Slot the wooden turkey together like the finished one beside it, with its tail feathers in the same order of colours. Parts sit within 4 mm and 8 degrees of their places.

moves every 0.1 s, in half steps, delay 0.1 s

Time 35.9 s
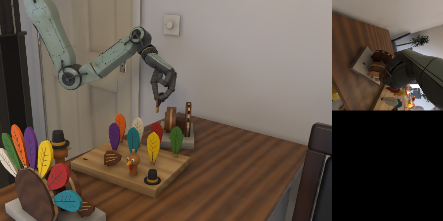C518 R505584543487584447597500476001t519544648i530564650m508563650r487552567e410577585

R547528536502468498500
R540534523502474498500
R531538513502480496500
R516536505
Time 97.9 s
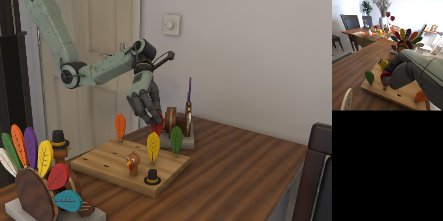C518 R501584486541587473456494411001t519545648i531564650m508565649r487550569e417571567

R516476545491468513500r499502499
R516478547491468515500
R518478549491468515500
R518478551491468513500
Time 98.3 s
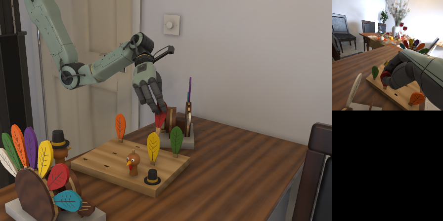C518 R505579496537590476480483404001t519545648i531564650m508565649r486552568e415573571

R518478551491468513500
R516478549491468515500
R516478551491468515500
R516478551493468513500
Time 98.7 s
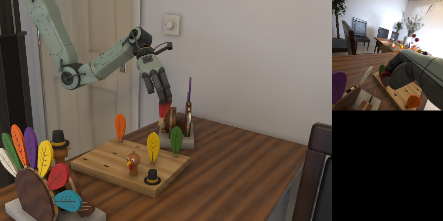C518 R508574508533592478506475403001t519545648i531564650m508565649r486552568e414574574

R516478551493468513500
R514480549491466515500
R514480549491466515500
R514478549493468513500
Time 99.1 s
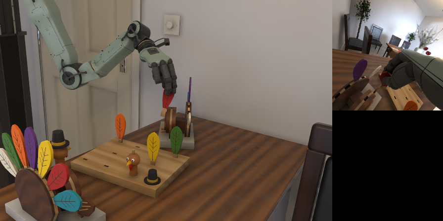C518 R511570519528594480533471410001t519545648i531564650m508565649r486552568e414575577

R516478549493468513500
R516482549493468515500
R516484549493468515500
R516486549493466513500
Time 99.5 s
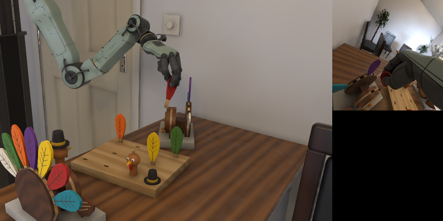C518 R514565530522595480557471423001t519545648i531564650m508565649r486552568e416574579

R520490546493466513500
R522496546493468513500
R524500546493468515500
R528502546495466514500
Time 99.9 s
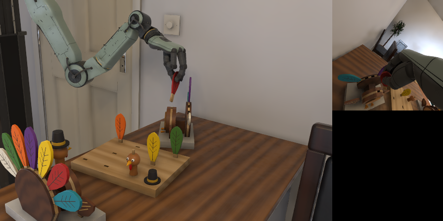C518 R519564541518596479577473443001t519545648i531564650m508565649r486552568e419573580

R530502546495466514500
R530504544495468514500
R528504544495468512500
R528502542495468512500
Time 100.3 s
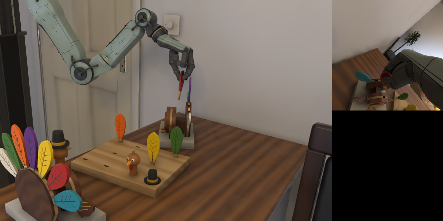C518 R525564551512597478592481465001t519545648i531564650m508565649r486552568e424570581

R527504540493468515500
R527504538493468513500
R523508530497472510500
R515514517497478508500
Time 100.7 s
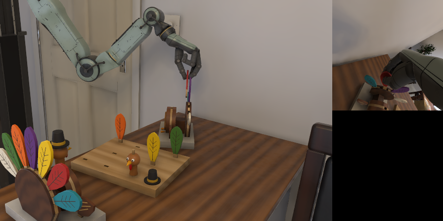C518 R531565560507597475599490490001t519545648i531564650m508565649r486552568e429567582

R506522503499488506500
R501524494500496502500
R499516492
hold
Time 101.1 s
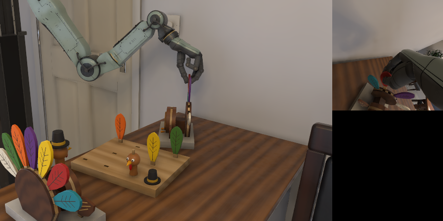C518 R532570560506597474600494498001t519545648i531564650m508565649r486552568e430566581

R500502500
hold
hold
R500500500502504498500
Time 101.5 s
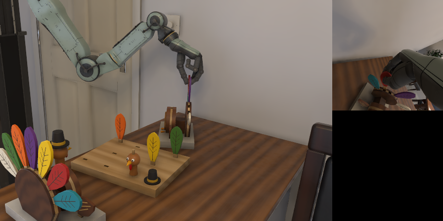C518 R532570560506597475600493498001t519545648i531564650m508565649r486552568e430567581

R500502498502508498500
R500502498502508498500
R500502498502506498500
R500504496502504498500
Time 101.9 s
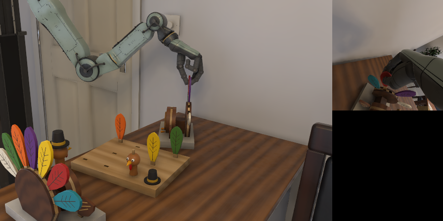C518 R532571560506597476599492493001t519545648i531564650m508565649r486552568e429567581

R500504496
R500504496
R500502496
R500504496
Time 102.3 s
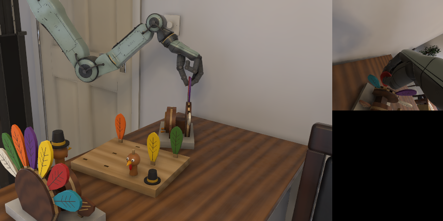C518 R532572559506597476599491492001t519545648i531564650m508565649r486552568e428567581

R500504496
R499506494
R499506494
R499510492
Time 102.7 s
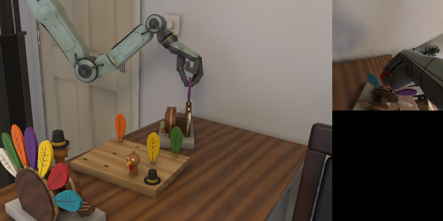C518 R532573558507597476599491492001t519545648i531564650m508565649r486552568e428568581

R499512490
R499512488
R499512488
R499512488
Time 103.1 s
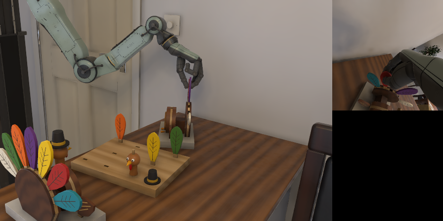C518 R532574557507597476599491492001t519545648i531564650m508565649r486552568e427568580

R499512490
R499512490
R499512488
R497512490
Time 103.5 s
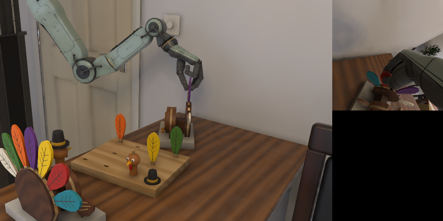C518 R532576555507597476599491492001t519545648i531564650m508565649r486552568e427568580

R497510492
R499508492
R499508492
R499510492
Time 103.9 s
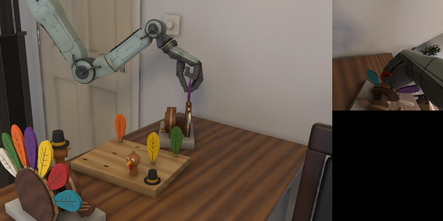C518 R532577554507597477599491492001t520545648i531564650m508565649r486552568e426569579

hold
hold
R500506496t502511497i498494498m500495498
R500504498t500502500i500499500m500499500
R500502500t500499500i500501500m500501500
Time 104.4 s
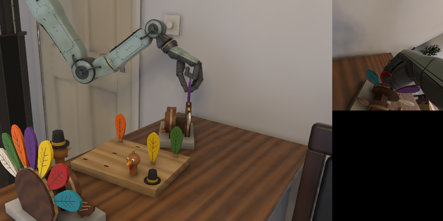C518 R532577554507597476599491492001t520544648i531564650m508565649r486552568e426569579

hold
R498500500t500500499i500501499m500501499
Rt500499500i500501500m500501500
Rt500496500i500504500m500504500
Rt500493500i500509500m500508500r500498505
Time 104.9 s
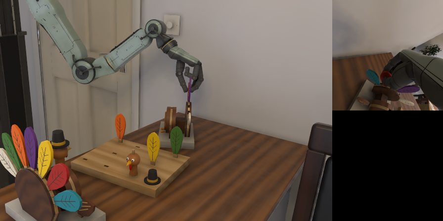C518 R532577554506597476599491492005t520542648i532566650m508567649r486552568e426569579

Rt500495500i499508500m500506500r500499506
Rt500498500r500499506
R500498502m500502500r501499506
R501486506t500497500i500504500m500505500r501498505
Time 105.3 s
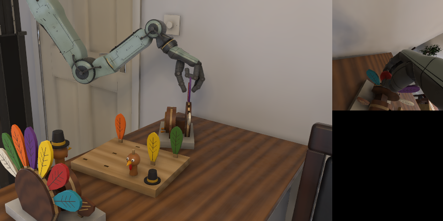C518 R532577554506597476599491492018t520537649i531574650m508574649r486551573e426569579

R501468512t500496500i500505500m500506500r501498505
R500450518500502500500
R499438516500506500500
R499440490502518498500
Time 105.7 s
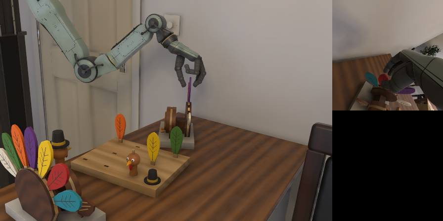C518 R531570557507597476599491491026t519534649i531579650m508579649r487548579e429567580

R499452460502530498500
R497460442504534496500
R497460436504536496500
R494464434502538496500
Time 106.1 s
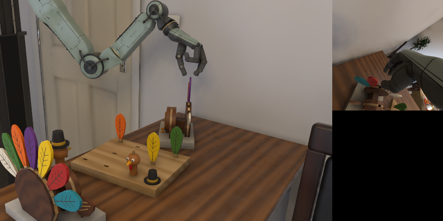C518 R531559550505597477595489472027t520533648i531579650m508580649r487548580e435562579

R494468434502536496500
R488478433502536496500
R484490429502536496500
R482502429502536496500
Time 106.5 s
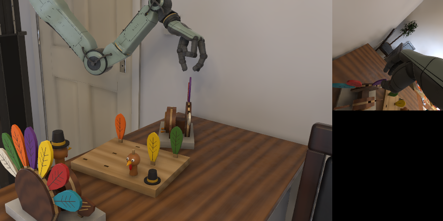C518 R530552535501598479583487446027t520533648i531579650m508580649r487548580e440558574

R480510429502536498500
R476518432502536498500
R476522434502536496500
R476524434504536496500
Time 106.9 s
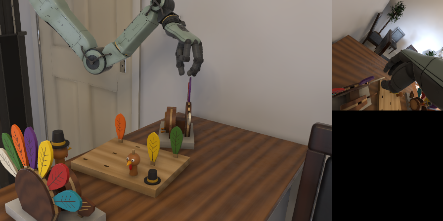C518 R525554519498598481565487425027t520533648i531579650m508580649r487548580e440556569

R474526434504536498500
R475528436502536498500
R477526436502536496500
R475526436502536496500
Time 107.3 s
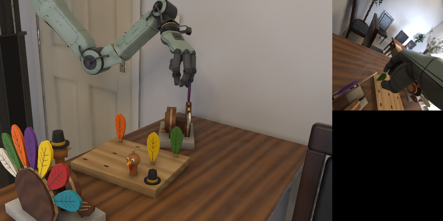C518 R520560505496599485541488409027t520533648i531579650m508580649r487548580e439555564

R473526438502536498500
R473528436502536498500
R473526438502536496500
R473526438502536496500
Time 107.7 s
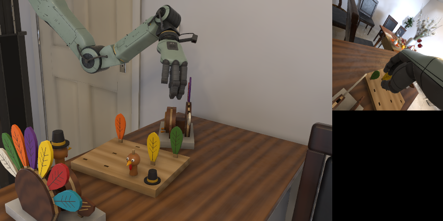C518 R514566490495599489513490401027t520533648i531579650m508580649r487548580e440553559

R471526440504536496500
R471526440504536496500
R471526440502536496500
R471526444502536496500
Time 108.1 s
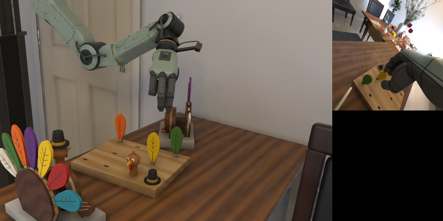C518 R507572477495600493485492401027t520533648i531579650m508580649r487548580e441548551

R472524448502534496500
R476520458500528496500
R483520469500522496500
R488522481500516498500
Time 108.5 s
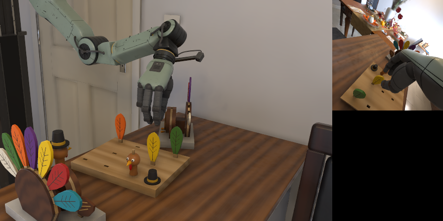C518 R502578465497600495460495409027t520533648i531579650m508580649r487548580e442542544

R495524490500508500500
R500516496500502500500
hold
hold
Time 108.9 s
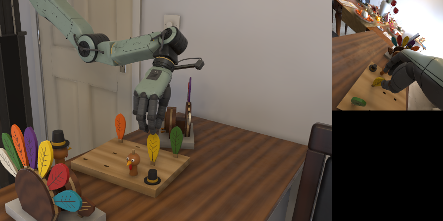C518 R500582462498600496453495412027t520533648i531579650m508580649r487548580e442540542

R498512502t500502500i500498500m500499500
R498526502t500505500i500495500m500496500
R498538500i500495500
R498540498t500504500i500494500m500496500
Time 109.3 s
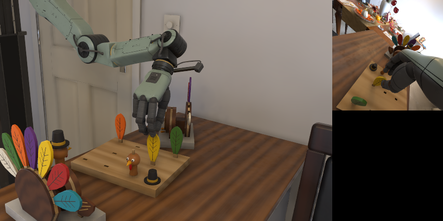C518 R500585463498600496453495412024t520535649i531578650m508579649r487548580e442541542

R498536500t500504500i500494500m500496500
R500526500i500494500m500496500
R500512500t500504500i500494500m500496500
Rt500504500i500494499m500496500
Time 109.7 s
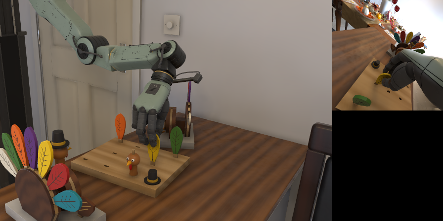C518 R500593462498600496453495412012t520540649i531570650m508573649r487548580e441542543

R500500500t500504500i500494499m500496500
Rt500504500i500495500m500496500
Rt500499500i500501500m500496500
Rm500496501
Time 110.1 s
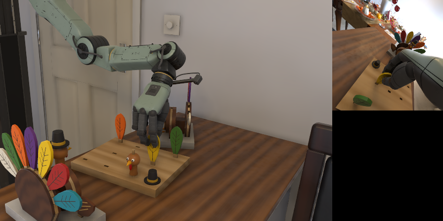C518 R500593462498600496453495412004t520543649i531565650m508569649r487548580e441542543

Rm500496500
Rt500502500i500499500m499500500
Rt500509498i499495499m499498498r500500499
Rt501516495i498492498m499495497r500500496
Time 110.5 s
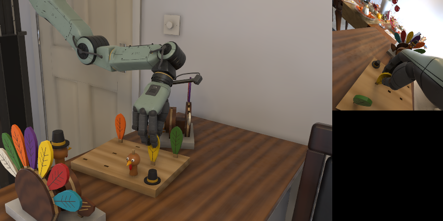C518 R500593462498600496453495412005t520542649i531566650m508565650r487548580e441542543

Rt502520493i498490496m500491495
Rr500500496
Rr500500497
Rr500500497
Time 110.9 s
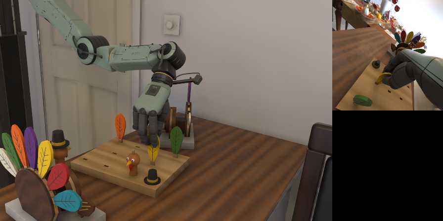C518 R500593462498600496453495412001t519545648i531564650m508565649r487548576e441542543

Rr500500497
Rr500501497
Rr500501497
R500498500
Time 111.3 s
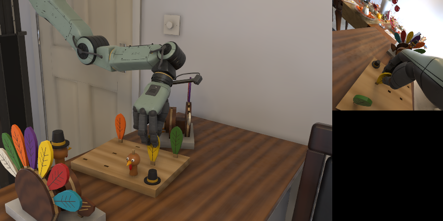C518 R500593462498600496453495412001t520545648i531564650m509565649r487549572e441542543

R500484500r499501497
R500466502
R503454510500494500500
R508448519502488502500r500502499
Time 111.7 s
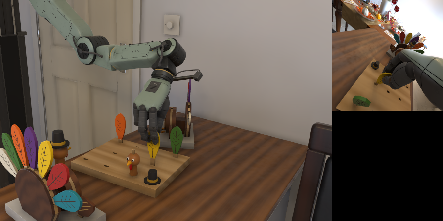C518 R500590462498600496453495412001t520545648i531564650m509565649r486550569e441542543

R513452535504478502500
R520456546506470503500
R520462552506466505500
R521462554506464503500
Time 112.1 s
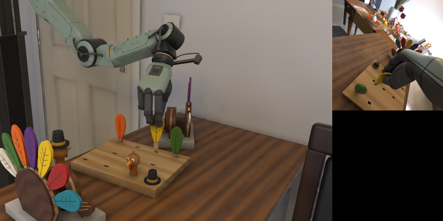C518 R502580468497600498465497406001t520545648i531564650m509565649r486552568e440545546

R521464554506464503500
R520464552506464503500
R523466554506464503500
R521470554504464506500
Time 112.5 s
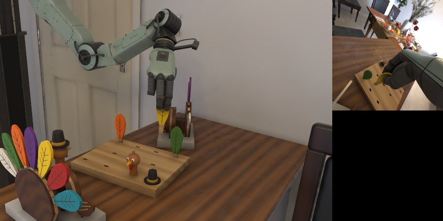C518 R507571482494600501495501400001t520545648i531564650m509565649r486552567e440549551

R521472554502464506500
R521474554502464504500
R520474552500464502500
R520474552500464502500
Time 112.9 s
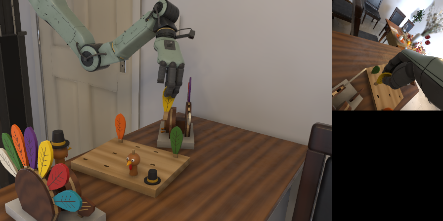C518 R511564494490599500523503403001t520545648i531564650m509565649r486552567e440551556

R520476552498464504500
R521480554498464504500
R521482554498464504500
R518482553496464502500
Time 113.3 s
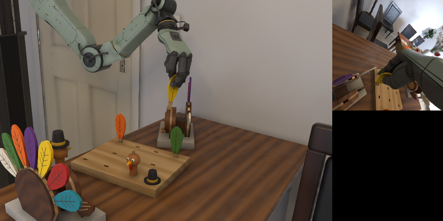C518 R516559506488599496550502413001t520545648i531564650m509565649r486552567e441552560

R518482553494464502500
R518484553494464502500t503518494i497491497m499492497
R519486555494464502500
R518488553494466502500
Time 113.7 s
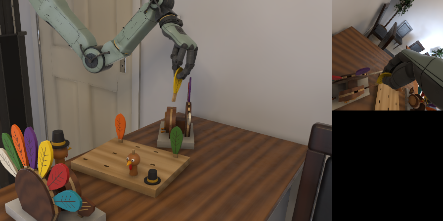C518 R520555518488599488572500431001t520545648i531564650m509565649r486552567e441554565

R518488553492466501500
R518490553490466501500
R517492555490464501500
R516494553490464501500
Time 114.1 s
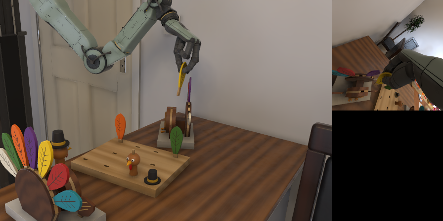C518 R524552529491597478588497452001t520545648i530564650m509565650r486552567e441556570

R516496553490466501500
R516498551490466499500
R516498551488466499500
R516504547488468499500
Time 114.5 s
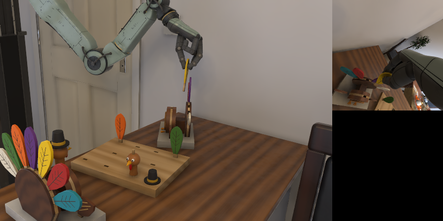C518 R527551540497595469597495475001t520545648i530564650m509565650r486552567e440558575

R511526531492476499500
R505548512496486500500
R502548500
R501534494
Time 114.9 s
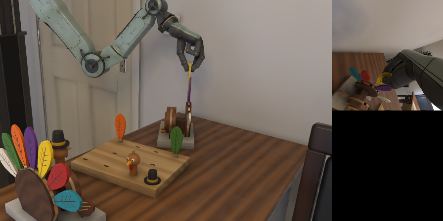C518 R531557548505592462600493497001t520545648i530564650m509565650r486552567e435562578

R500518496
hold
hold
hold
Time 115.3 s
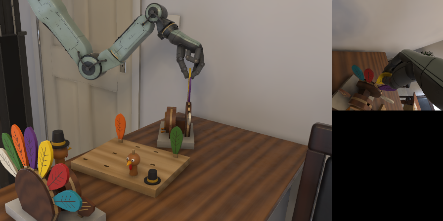C518 R531561547505592462600493497001t520545648i530564650m509565650r486552567e433564578

hold
R502502498
R502504498502498498500
R500504498
R500504496
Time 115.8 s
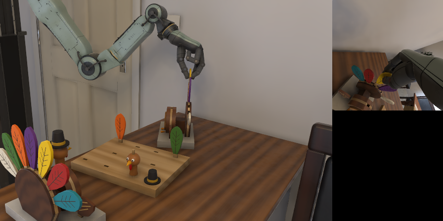C518 R531562547506593463600493498001t520545648i530564650m509565650r486552567e433564578

R500506496
R500510496
R500512496
R500510496
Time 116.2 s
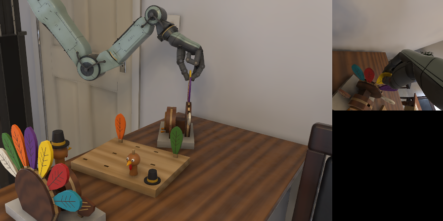C518 R531564546506593463600493498001t520545648i530564650m509565650r486552567e432565577

R498512496
R499514494
R499516494t501518494i498490496m499493497
R499516494
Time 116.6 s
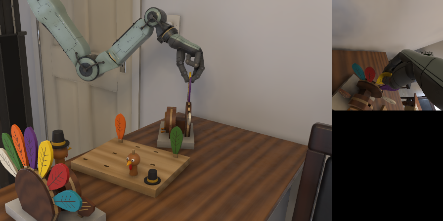C518 R531565545507593463600492498001t520545648i530564650m509565650r486552567e431565577

R499514494
R499514494
R499516494
R500516496
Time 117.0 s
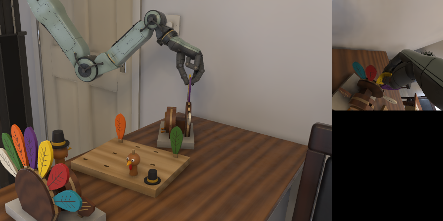C518 R531567544507593463600492498001t519545648i530564650m508565650r486552567e430566577

R500514496
R500512496
R500510496
R500510496
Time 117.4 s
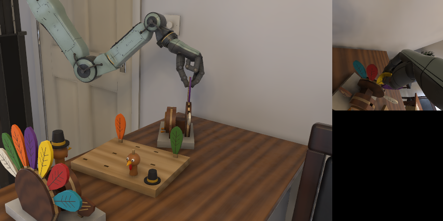C518 R531569544507593463600492498001t519545648i530564650m508565650r486552567e429567577

R500510496
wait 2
R500508498t501509497i499495498m499496498
R500504498t501500500i500499500m500499500
R500502498t500499500i500501500m500501500
R500500500
